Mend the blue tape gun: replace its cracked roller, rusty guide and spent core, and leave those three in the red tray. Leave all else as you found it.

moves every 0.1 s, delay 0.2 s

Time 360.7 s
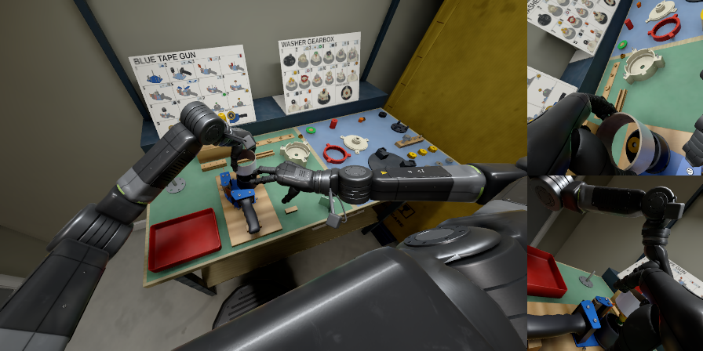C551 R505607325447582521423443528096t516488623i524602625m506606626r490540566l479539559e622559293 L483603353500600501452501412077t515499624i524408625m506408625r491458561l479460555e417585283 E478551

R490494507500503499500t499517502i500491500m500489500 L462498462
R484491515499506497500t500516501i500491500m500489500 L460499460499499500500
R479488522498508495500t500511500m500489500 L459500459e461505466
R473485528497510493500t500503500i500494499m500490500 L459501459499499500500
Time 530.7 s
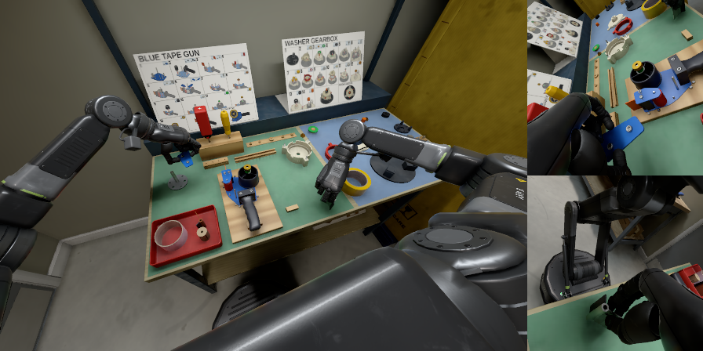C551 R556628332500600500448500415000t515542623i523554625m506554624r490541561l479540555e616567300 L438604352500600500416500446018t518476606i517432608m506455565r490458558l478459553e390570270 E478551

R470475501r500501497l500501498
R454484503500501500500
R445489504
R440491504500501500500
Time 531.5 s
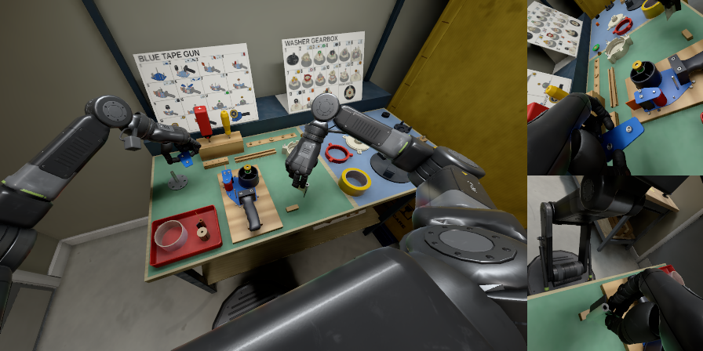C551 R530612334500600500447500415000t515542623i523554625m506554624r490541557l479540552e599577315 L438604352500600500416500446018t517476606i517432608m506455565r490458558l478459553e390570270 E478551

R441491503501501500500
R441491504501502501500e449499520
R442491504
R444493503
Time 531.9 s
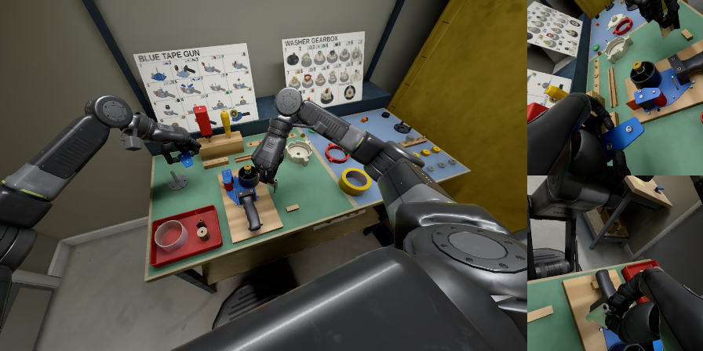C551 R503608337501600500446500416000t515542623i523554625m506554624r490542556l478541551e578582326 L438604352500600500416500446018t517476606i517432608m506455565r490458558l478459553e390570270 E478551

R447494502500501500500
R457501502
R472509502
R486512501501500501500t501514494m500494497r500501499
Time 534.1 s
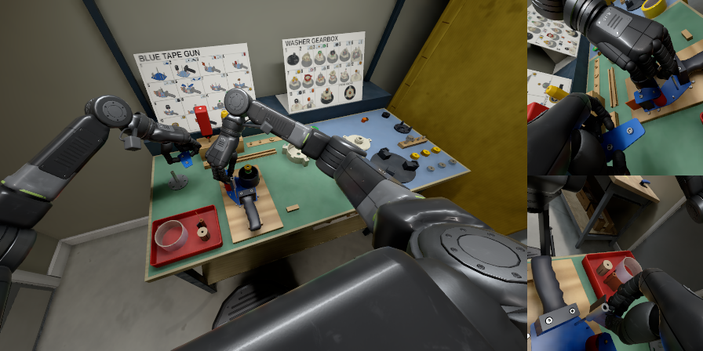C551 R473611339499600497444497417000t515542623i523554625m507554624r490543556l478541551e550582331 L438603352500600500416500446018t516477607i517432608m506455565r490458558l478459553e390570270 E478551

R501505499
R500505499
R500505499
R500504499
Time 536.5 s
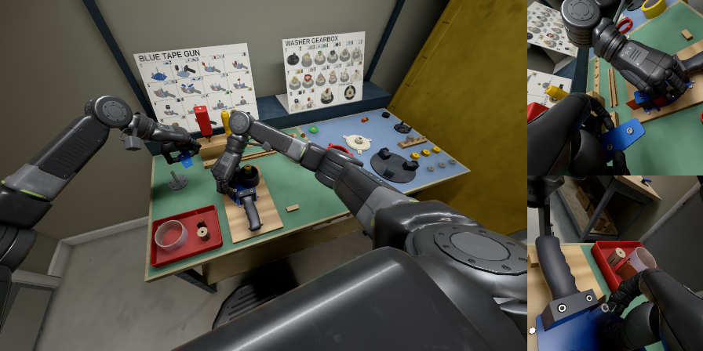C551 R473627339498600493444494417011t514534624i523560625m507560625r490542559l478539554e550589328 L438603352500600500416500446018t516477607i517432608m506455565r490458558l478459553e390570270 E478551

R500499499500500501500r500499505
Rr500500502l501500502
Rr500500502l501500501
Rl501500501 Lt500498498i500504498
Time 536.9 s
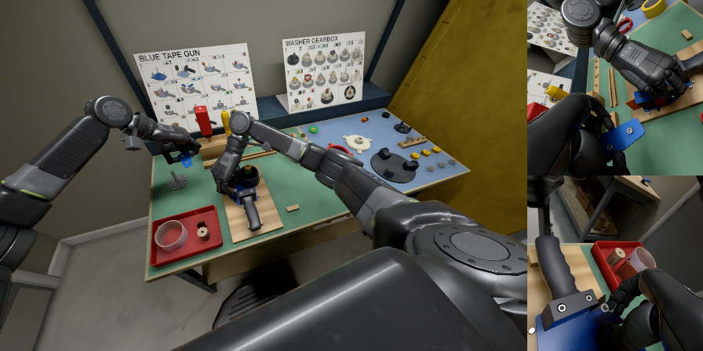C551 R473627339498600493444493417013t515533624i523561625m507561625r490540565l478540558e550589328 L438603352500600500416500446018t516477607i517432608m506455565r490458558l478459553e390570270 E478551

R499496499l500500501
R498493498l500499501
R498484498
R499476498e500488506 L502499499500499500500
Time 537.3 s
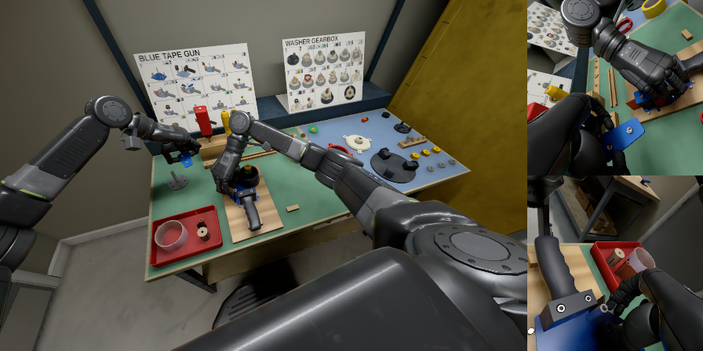C551 R472626339497600493444493417013t515533624i523561625m507561625r490541566l479540559e550589328 L438603352500600500416500446018t516477607i517432608m506455565r490458558l478459553e390570270 E478551

R501469500500501500500 L510500496500493500500
R505469502500504500500 L520502491501486500500
R515473508501511500500 L531505487501478500500
R526480514501519499500 L537506484501473500500
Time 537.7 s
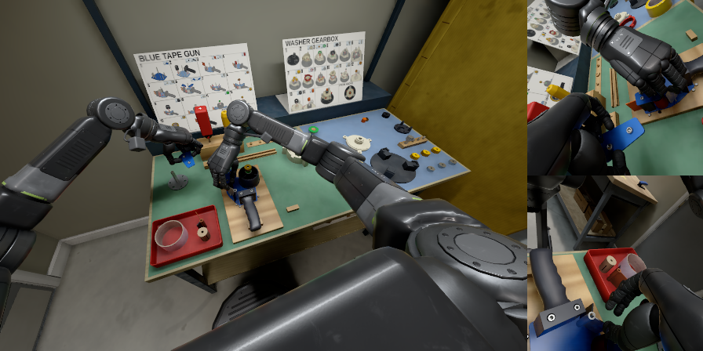C551 R472617339497600493443493418013t515533624i523561625m507561625r490540566l478539559e551585330 L441604351500600500420500440018t516477606i517432608m506455565r490458558l478459553e390570270 E478551

R535485520502526499500 L542507484501470500500
R540488524502530499500 L544506484501469500500
R541489524502531499500 L543506484501469499500
R540489525501531498500 L542507484501468499500
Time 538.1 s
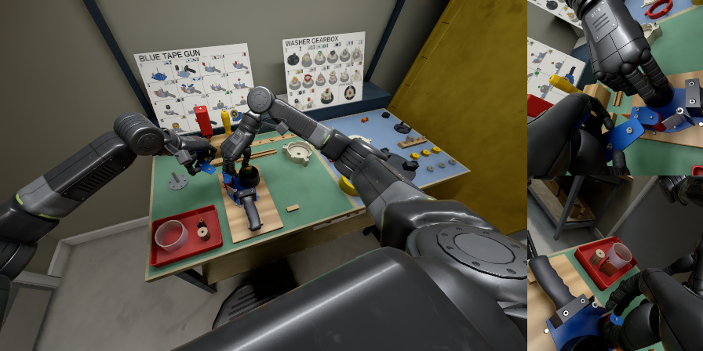C551 R481610345497600496425495434013t515533624i523561625m507561625r490540566l478539559e563583330 L453607346499600502443501418018t516477606i517432608m506455565r490458558l478459553e389573268 E478551

R537489523501529498500 L541507484501468500500
R534490521501527498500 L540506484501469500500e541510526
R527492517501522499500 L535510485501473500500
R519494511501516499500 L528515488501479501500
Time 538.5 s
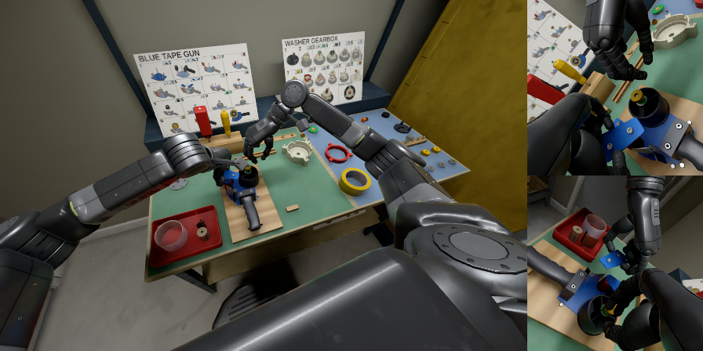C551 R499605356499600499403498476013t515533624i523561625m507561625r490540566l478539559e581580325 L472610339499600503489503401018t516477606i517432608m506455565r490458558l478459553e399578275 E478551

R509496505500509499500 L517520492500486501500
L508520496500493500500
L502513498500497500500
hold
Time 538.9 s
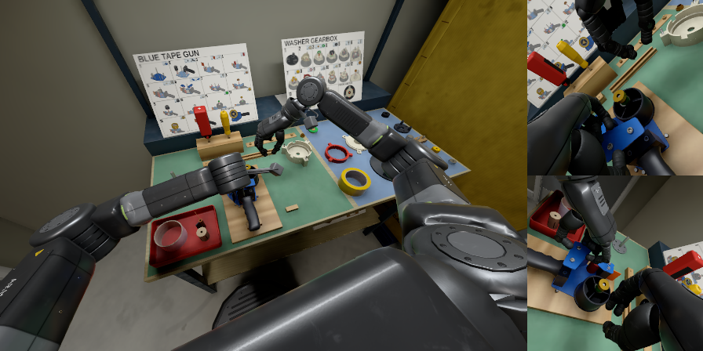C551 R506603361500600500400500496013t515533624i523561625m507561625r490540566l478539559e588578322 L482617335498600503516503401018t516477606i517432608m506455565r490458558l478459553e413583282 E478551

hold
hold
L499504499500499500500
L498508499499497500500
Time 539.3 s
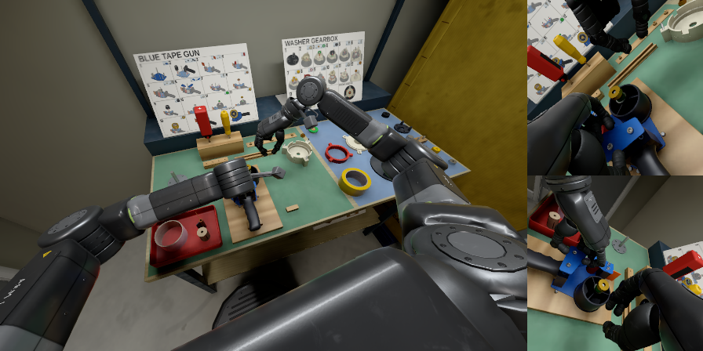C551 R506603361500600500400500496013t515533624i523561625m507561625r490540566l478539559e589578322 L483619335498600503517504402018t516477606i517432608m506455565r490458558l478459553e415585281 E478551

L498511499
L499509499
L500506498
hold
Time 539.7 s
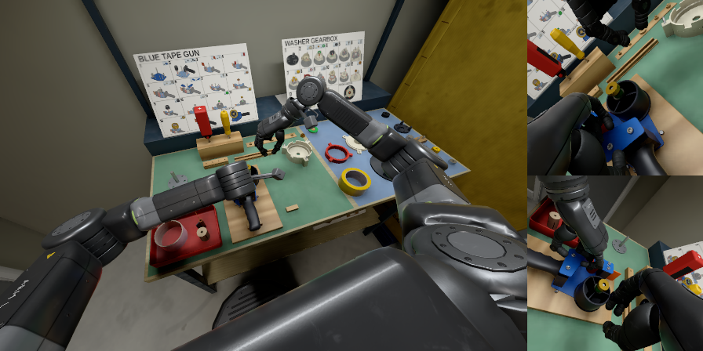C551 R506603361500600500400500496013t515533624i523561625m507561625r490540566l478539559e589578322 L483623335497600502520502402018t516477606i517432608m506455565r490458558l478459553e415586281 E478551

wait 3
L499499499
L498498499
hold
hold
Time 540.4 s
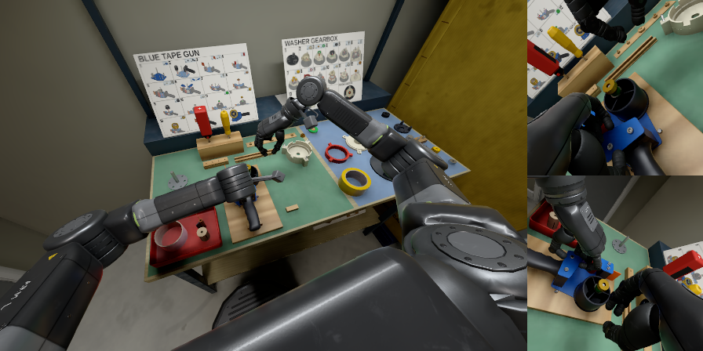C551 R506603361500600500400500496013t515533624i523561625m507561625r490540566l478539559e589578322 L483624335497600502520503402018t516477606i517432608m506455565r490458558l478459553e416587280 E478551

hold
L500501498500500499500
L500503498
L500504499
L500504499
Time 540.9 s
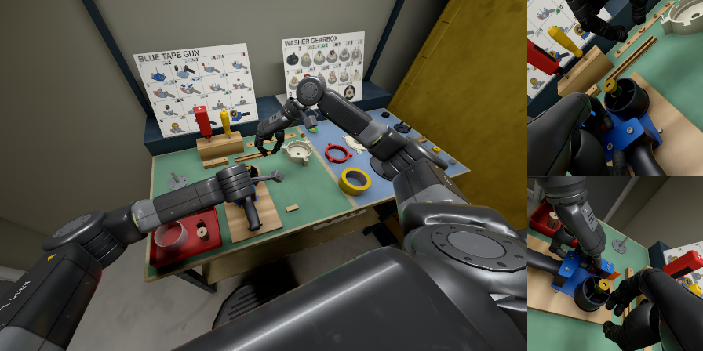C551 R506603361500600500400500496013t515533624i523561625m507561625r490540566l478539559e589578322 L483624335498600502520502402018t516477606i517432608m506455565r490458558l478459553e415588280 E478551

hold
hold
hold
L499500499
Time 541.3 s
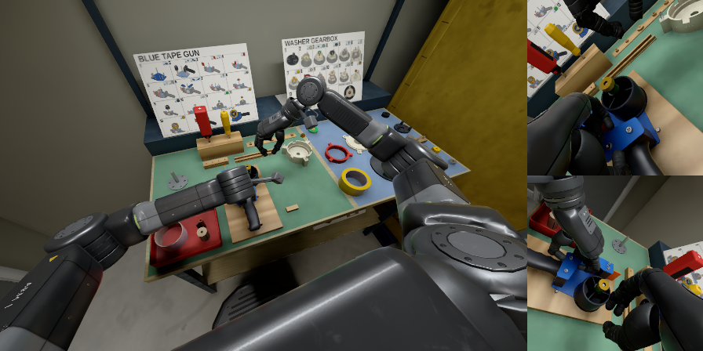C551 R506603361500600500400500496013t515533624i523561625m507561625r490540566l478539559e589578322 L483626335498600502520502402018t516477606i517432608m506455565r490458558l478459553e415589280 E478551

L499501499i500503499
L499501499t500499500i500501500
Lt500501500i500499500
Lt500502500i500499500
Lt500503500i500498500
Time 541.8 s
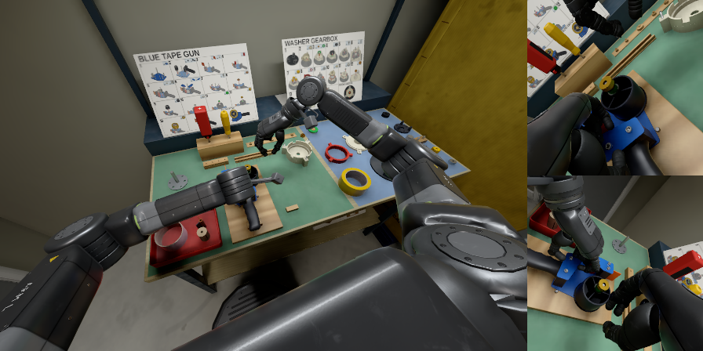C551 R506603361500600500400500496013t515533624i523561625m507561625r490540566l478539559e589578322 L483627335498600502520502402018t516476606i517432608m506455565r490458558l478459553e415589279 E478551

Lt500503500i500497500
Lt499505501i499493500m500500501r500501501l500500501
Lt499503500m500501505r500500502l500500502
Lm500500506r500500502l501502505
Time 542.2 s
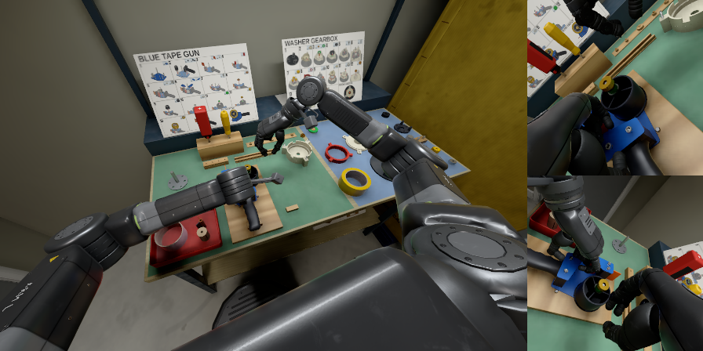C551 R506603361500600500400500496013t515533624i523561625m507561625r490540566l478539559e589578322 L483627335498600502520502402021t516479606i517430608m506455565r490458558l478459553e415589279 E478551

Lm500500506r500503504
Lm500501504r500503504
Lm500501503l500500502
Lr500500502l500500502
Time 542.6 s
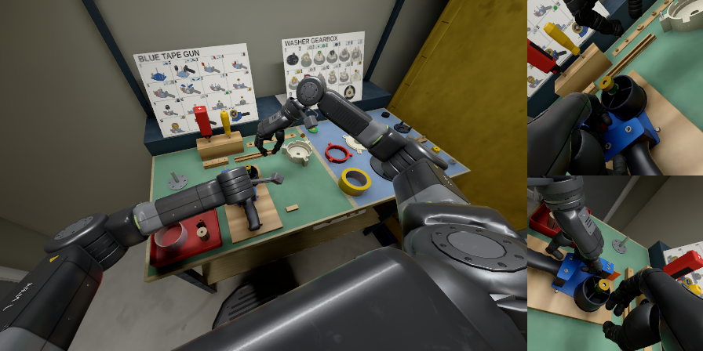C551 R506603361500600500400500496013t515533624i523561625m507561625r490540566l478539559e589578322 L483627335498600502520502402027t516482606i516424608m506455571r490459561l479461557e415589279 E478551

Lt501500500
Lr500499502
R499498499t500496500i500504500m500504500 L499498499
R493495503501504500500t500490500i500509500m500510500 L499489498e500493504
R485491508501509500500t501485500i500514500m500515500 L499479498e501488507
R475487513500514500500t501483500i500517500m500517500 L497473497e498487506
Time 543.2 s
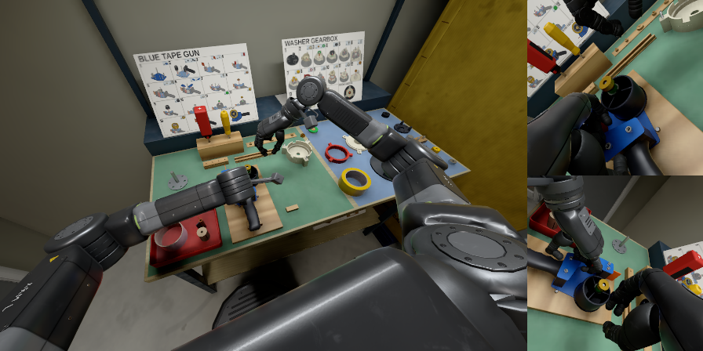C551 R506603361500600500400500496014t514532624i523562625m507562625r490540566l478539559e589578322 L483627335498600502520502402027t516482607i516424608m506457574r490460565l479461560e415589279 E478551

R468483517500518500500t500483500i500517500m500516500 L493472495e495488504
R462480520500522500500i500511500 L486470491
R458478522501525500500 L481469487
R456476524501526500500e460485517 L481472487e482481499
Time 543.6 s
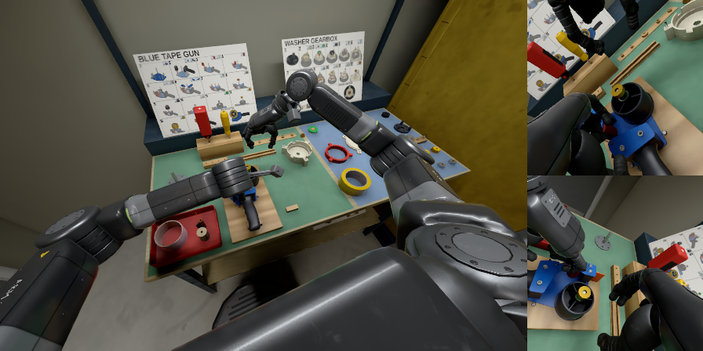C551 R497599366500600500401500514052t515514624i523581625m507581625r490540566l478539559e581577326 L481617334498600502520502402027t516482607i516424608m506457574r490460566l479461560e414584281 E478551

R456476524501526500500 L485478490e484477501
R457476524501527500500 L492487494e490483501
R456477524501527500500
R456476524501527500500 L499499498
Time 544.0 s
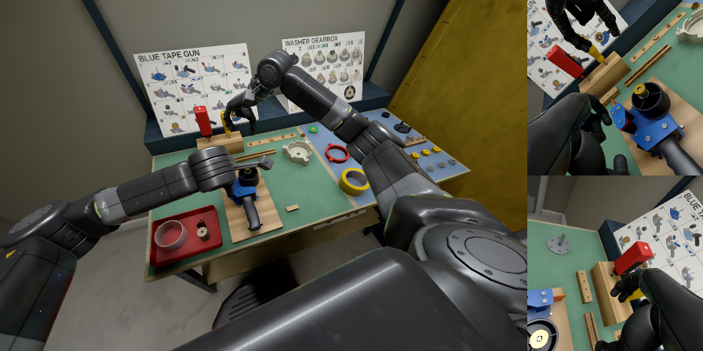C551 R480590377500600500412500547064t515507624i523586625m507586625r490540566l478539559e565571333 L475606330498600502520503402027t516482607i516424608m506457574r490460566l479461560e407577281 E478551

R456477524501526500500
R456477524501526500500
R457478524501526500500
R462484521501523500500
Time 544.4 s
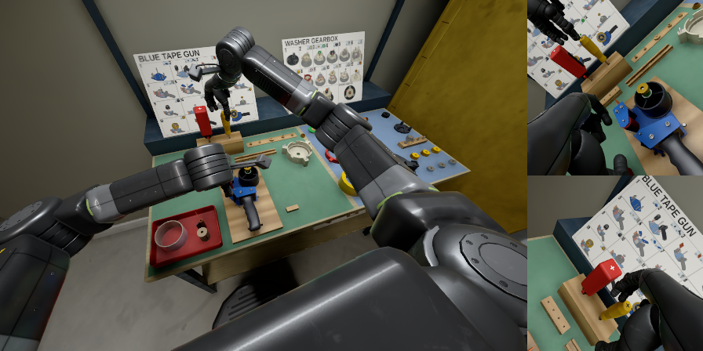C551 R462581387500600499436501576064t515507624i523586625m507586625r490540566l478539559e543562336 L474606330498600502520502402027t516482607i516424608m506457574r490460566l479461560e406575281 E478551

R468492517501519500500
R480505511501513500500
R490514505502507500500
R498513502501503500500
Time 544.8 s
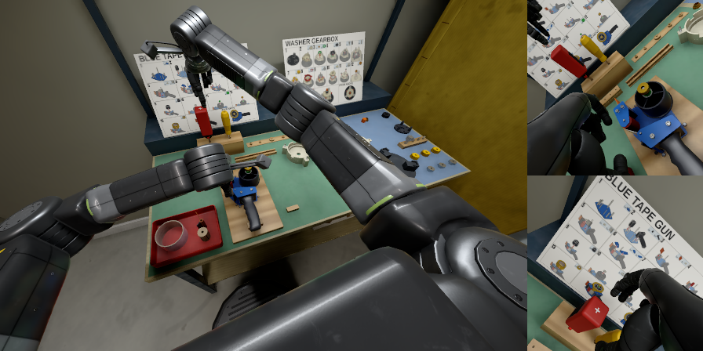C551 R447575396500600499463501593064t515507624i523586625m507586625r490540566l478539559e519550332 L474606330498600502520502402027t516482607i516424608m506457574r490460566l479461560e407575281 E478551

hold
hold
hold
hold
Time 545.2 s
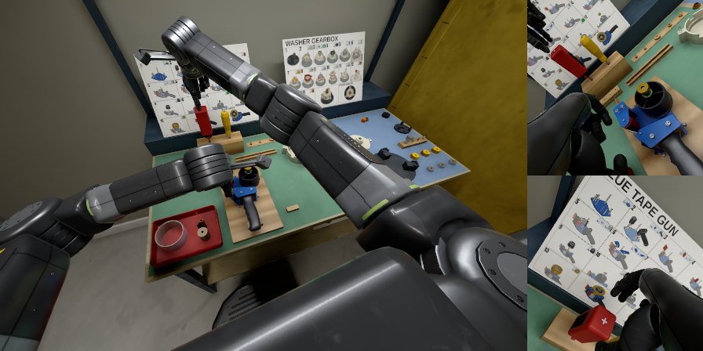C551 R444579398500600500469500595064t515507624i523586625m507586625r490540566l478539559e514550329 L474606330498600502520502402027t516482607i516424608m506457574r490460566l479461560e406575281 E478551

Lt500502504i500497505m500500505
Lt502509513i501488514m499496522
Lt501519517i503478516m498475543
Lt499525512i505477510m499451543
Lt498520504i505488503m500450528
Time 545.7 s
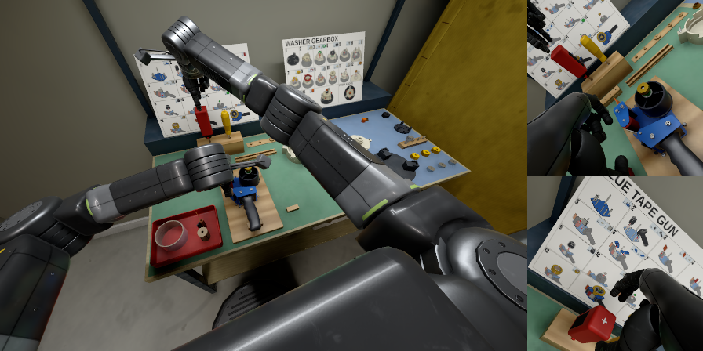C551 R444579398500600500469500595064t515507624i523586625m507586625r490540566l478539559e514550329 L474606330498600502520502402032t517485612i516419615m506457582r490460566l479461560e406575281 E478551

Lt498510499i505494499m502460508
Lt499504499m502480501
hold
hold
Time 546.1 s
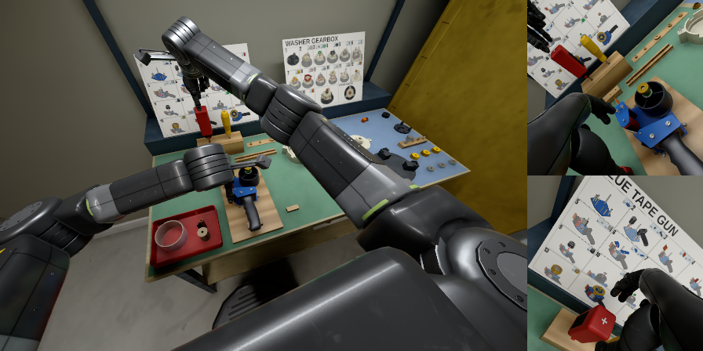C551 R444579398500600500469500595064t515507624i523586625m507586625r490540566l478539559e514550329 L474606330498600502520502402092t516510624i521397625m505408626r490460566l479461560e406575281 E478551

Lm500499500
R501501499
R501509499500501500500
R501518499
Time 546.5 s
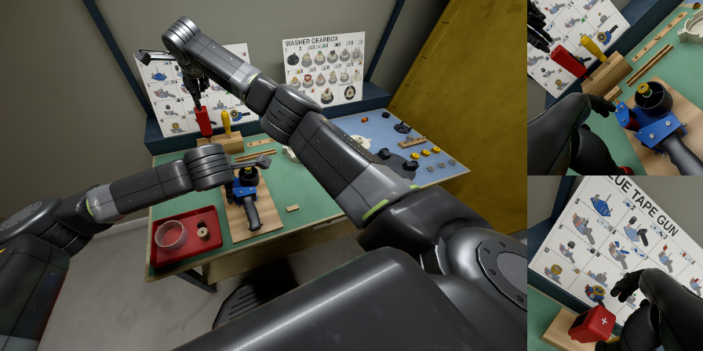C551 R444579398500600500469500595064t515507624i523586625m507586625r490540566l478539559e514550329 L474606330498600502520502402096t515512623i523395624m507394626r490460566l479461560e406575281 E478551

R501525499501502500500
R501528499501502500500
R501530499500502500500
R500528499500502501500
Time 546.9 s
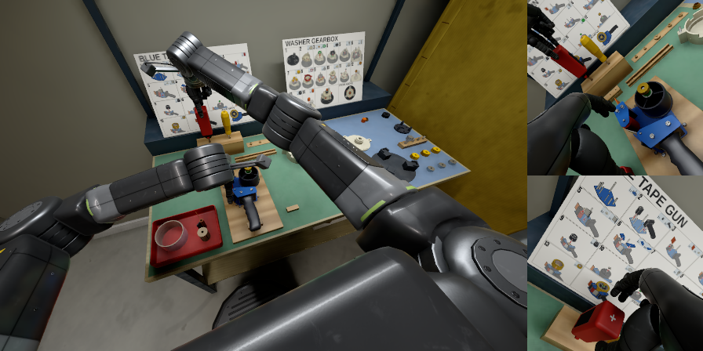C551 R444588398500600500471500596064t515507624i523586625m507586625r490540566l478539559e515554330 L474606330498600502520502402096t515512623i523395624m507394626r490460566l479461560e406575281 E478551

R500524498500502501500
R501519498
R501509499500501500500
hold
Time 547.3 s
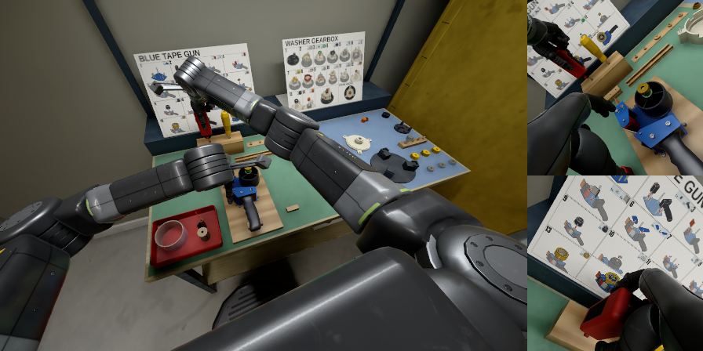C551 R444599398500600500474500597064t515507624i523586625m507586625r490540566l478539559e516561329 L474606330498600502520502402096t515512623i523395624m507394626r490460566l479461560e406576281 E478551

hold
Rt500505500i500496500m500497500
Rt500507500i500495500m500495500
Ri500495500
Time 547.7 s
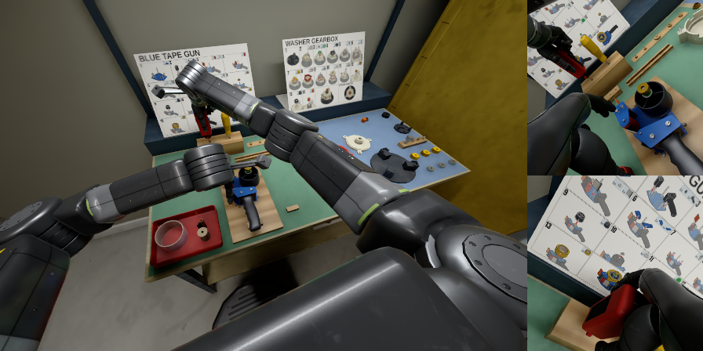C551 R444601398500600500475500597064t515507624i523586625m507586625r490540566l478539559e516562329 L474606330498600502520502402096t515512623i523395624m507394626r490460566l479461560e406575281 E478551

Rt500505500i500495500m500496500
Rt500504500i500495500m500496500
Rt500504500i500495500m500496500
Rt500503500i500495500m500496500
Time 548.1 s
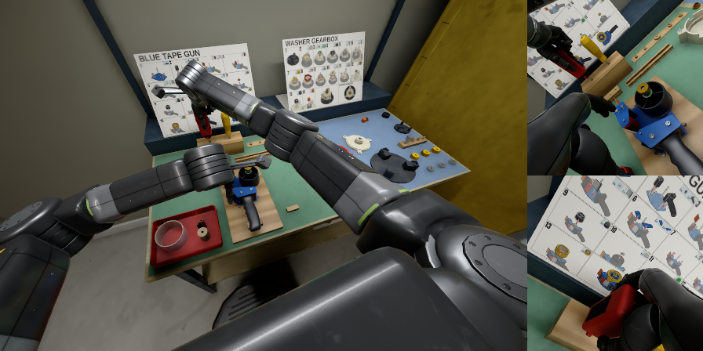C551 R444601398500600500475500597050t515515624i523580625m507580625r490540566l478539559e516562329 L474606330498600502520502402096t515512623i523395624m507394626r490460566l479461560e406575281 E478551

Rt500504500i500495500m500496500
Ri500495500m500496500
Rt500503500i500495500m500496500
Rt500498501i500501500m500496501
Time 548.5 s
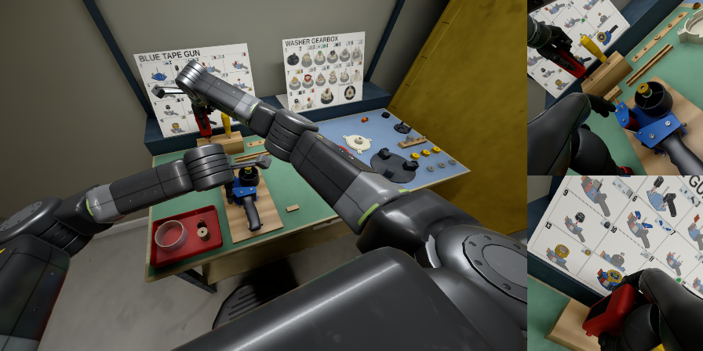C551 R444601398500600500475500597041t515518624i523574625m507575625r490540566l478539559e515562329 L474606330498600502520502402096t515512623i523395624m507394626r490460566l479461560e406575281 E478551

Ri500501500m500496501
Rt501512498i500493499m500496499r500500499
Rt503533491i499483496m499487495r500500497l501501498
Rt505549479i497475492m499478490
Rt506549477i497474491m499477489r500500497l501500497
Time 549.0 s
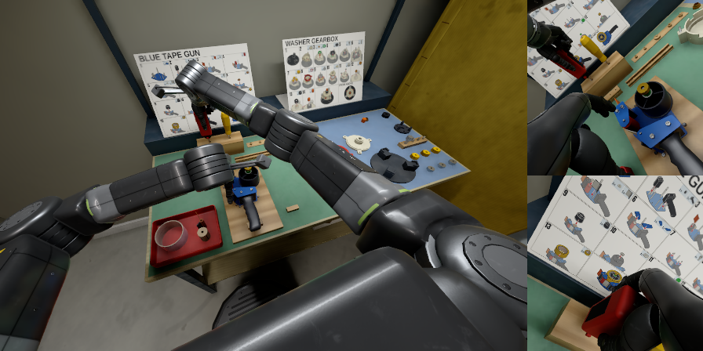C551 R444601398500600500475500597039t515518625i524572625m507572626r490540566l478539559e515562329 L474606330498600502520502402096t515512623i523395624m507394626r490460566l479461560e406575281 E478551

Rt506550476i497471490m499474489r500500497l500500498
Rr500500497l500500498
Rr500500497l500500498
R500499498i495472490m497474488r500500497l501501498
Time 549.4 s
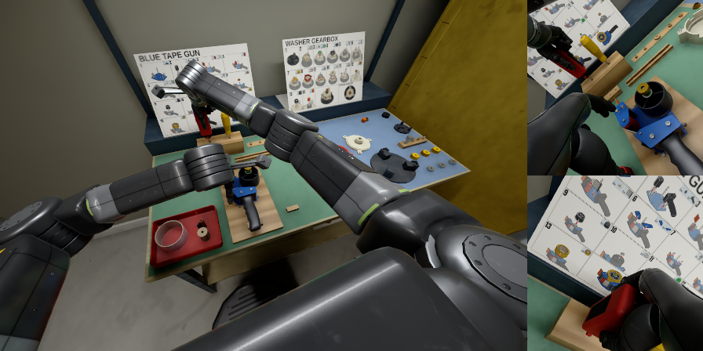C551 R444601398500600500475500597035t515521624i525571625m507571625r490540563l479539556e516562329 L474606330498600502520502402096t515512623i523395624m507394626r490460566l479461560e406575281 E478551

hold
R501497498t509550476r500501497l500501498 L500498499500499499500t500497501i500508502m500503500
R501486499e501490501 L499496500501498496500t500496501i500509501m500505499
R501474499 L498493501502498493500t500496501m500504500
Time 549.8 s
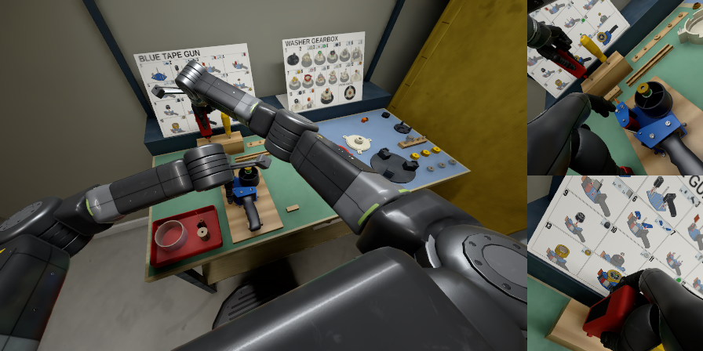C551 R444601398500600500475500597035t512521624i526570625m506572625r490540559l479540554e516562329 L474606330498600502520502402096t515512623i523395624m507394626r490460566l479461560e406575281 E478551

R500463499r500501498l500501498 L498490502502498490500t500495501m500505500
R500460497 L497487502503497488500t500497500i500501500m500502500
R501459498 L496487503504496486500t500486502i500507501m500508500r500500499l500500499
R502461497t509550475r499502499 L495486503504496485500t500499500i501500500m500502500r499500500l501500500
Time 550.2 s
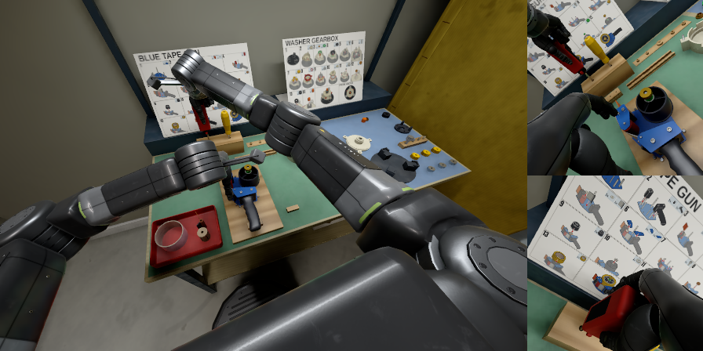C551 R444593398500600500475500597035t514521624i525570625m506571625r490541557l478541552e516557329 L474603330507600504523502403090t515507624i523404625m506399625r490460566l479461560e404577279 E478551

R507466491500499500500 L496487503504497485500t500492501i500503501m500505500l500500499
R513472482500498500500 L496487503504497485500t499504499i500496500m500499500r500500501l500500501
R523482471500496500500 L497487503504496485500
R530491462500495500500e545516515 L497487503505496486500e489507486
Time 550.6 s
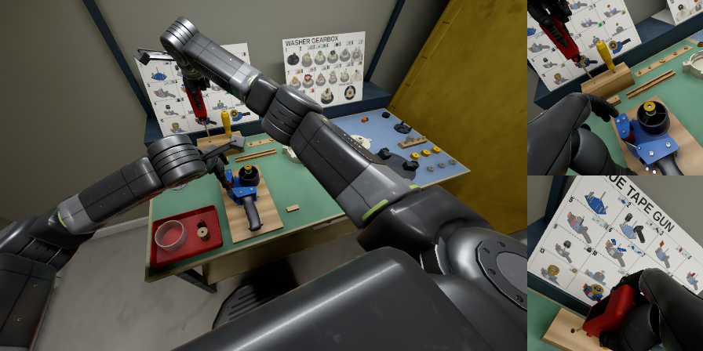C551 R445578397500600500474500597035t515521624i525571625m506571625r490543555l478542551e516550330 L473598332527596510528502404080t515500625i524406626m506404625r490460565l479461559e399580273 E478551

R534496457500495500500e548518512 L497487503505496486500
R535496455499494499500e544515508 L497487502505496486500
R535496453499494499500e540514505 L496488502505496485500
R534496454499494500500i495471489m499475489e537511503 L496488503506496485500
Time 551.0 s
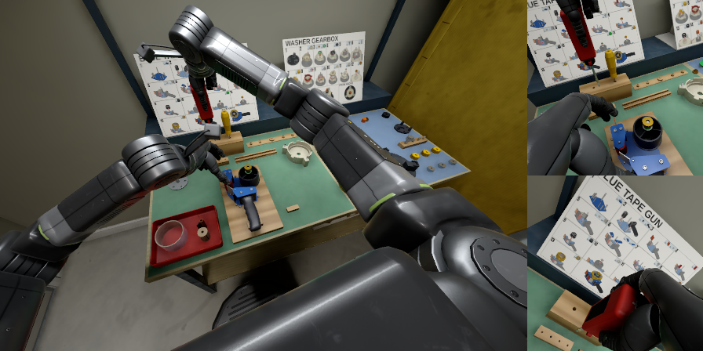C551 R454573385499600501469499595035t515521624i525571626m506571625r490543555l478542551e533556336 L472593334543589516533502406083t515502625i524404626m506404625r490460566l479461560e395584268 E478551

R534496453499494500500 L495487503506496485500
R534496454499494499500e535503500 L496487503506496486500
R530495459499495499500e535492500 L497488503506496486500
R527496465499496499500e533485499 L497488503506496486500
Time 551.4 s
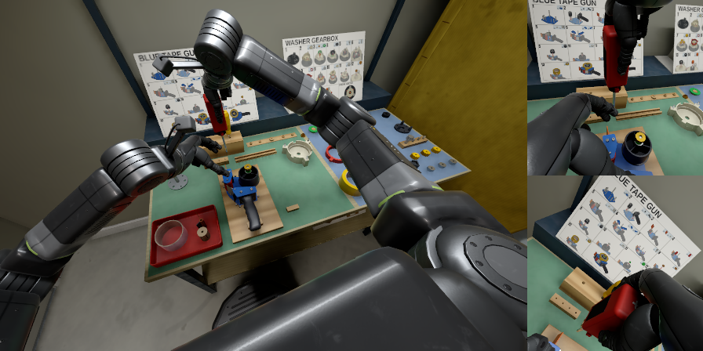C551 R469572365499600501460498592035t516521624i523571626m504570625r490543555l478542551e549561337 L471587336561574527539501408084t515503625i524404626m506404625r490460566l479461560e392588262 E478551

R520497473499497499500e526487499 L497489502506497488500
R513498480499497500500e517488498 L498490502506497490500
R507499488t504550476m502477490e510494499 L498494501504497491500
Re505498500 L499494501503498493500
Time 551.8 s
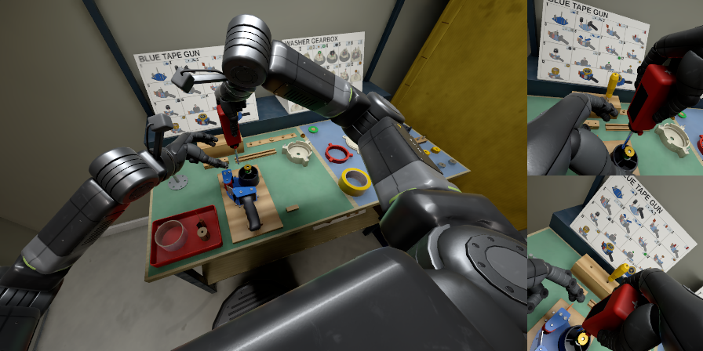C551 R480571351500600502455499589035t517520624i522571625m504570625r490543555l478542551e562557337 L469582338572559536544500410084t515503625i524404626m506404625r490460566l479461560e391594257 E478551

L506501503502499496500
L514506507
L520512509
Rt503550475 L523514510
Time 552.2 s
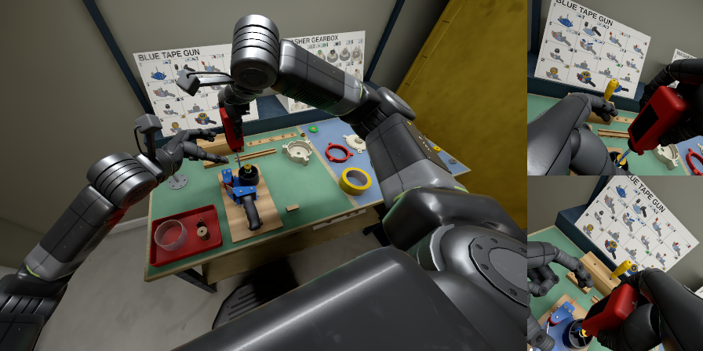C551 R482571348500600501454499589035t517520625i524571625m508570625r490543555l478542551e565555337 L470579340577550540546500411084t515503625i524404626m506404625r490460566l479461560e393597255 E478551

L521512508
L517509505
L511505499
L507501493e503501499
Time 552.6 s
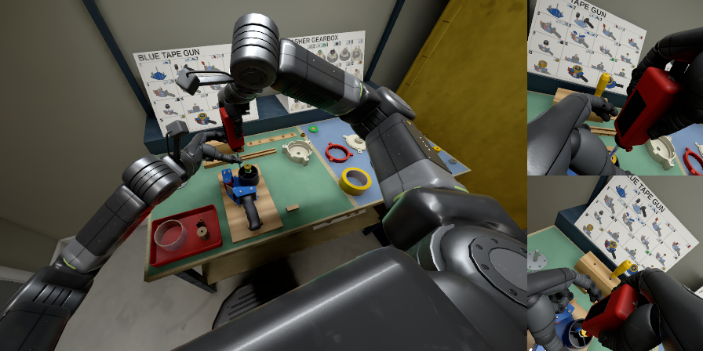C551 R482571348500600501454499589035t515520624i524571625m508571625r490543555l478542551e564555336 L478585344577550540546500411084t515503625i524404626m506404625r490460566l479461560e400601258 E478551

L505499489
R499497499500500500500 L505499489i500501500
Rt509551476 L504499492i500504500
hold
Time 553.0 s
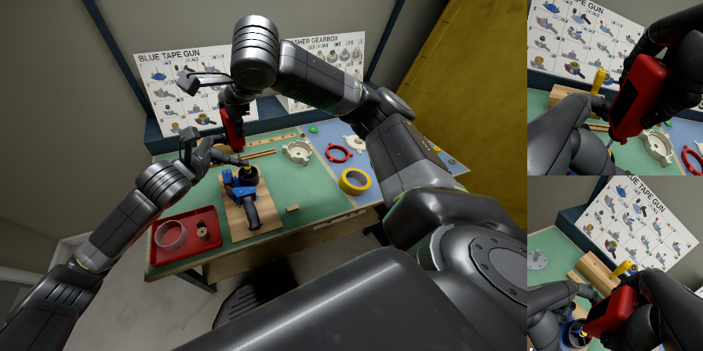C551 R482571348500600500453499589035t512520624i524570625m508571625r490543555l478542551e564555336 L482587343576550541547500412085t515503625i524400625m506404625r490460566l479461560e403603259 E478551

R500498499
L500499498i500504501
Rt511551475
L497499503i500505501
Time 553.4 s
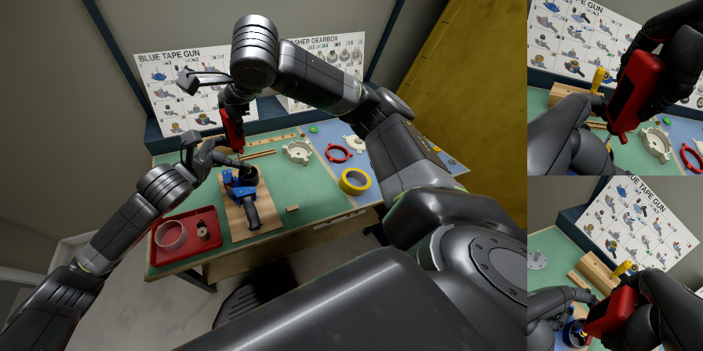C551 R481571348500600500453500588035t512520624i524569625m508571625r490543555l478542551e564555336 L483587341577550540547500412085t515503625i524402625m506404625r490460566l479461560e403604258 E478551

L493498509
L488495508
L483491501i500499500
L477487493500501501500i500498500
